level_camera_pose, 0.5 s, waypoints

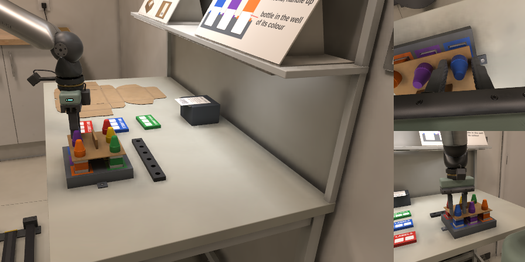R -310 378 857, 1 100 0, -23 0 97, 36. Base. Camera 465, 2 39 92, 100 -5 0
R422595464501600500477500597036 B500500500

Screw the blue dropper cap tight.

R422592464501600500478500597036
